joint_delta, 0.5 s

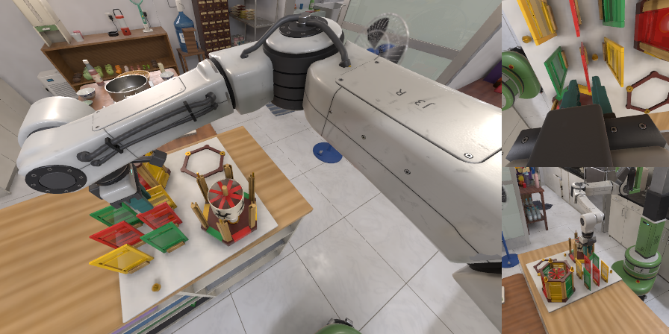R joints 10 94 -100 100 92 -79 -1, 805 295 1024, 0 1 -100, 100 2 0, 23. Torso joints 488. Base. Camera 508 158 1403, 54 -31 -78, -49 -87 0

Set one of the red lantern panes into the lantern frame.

R496475482495473514504500 B500500500
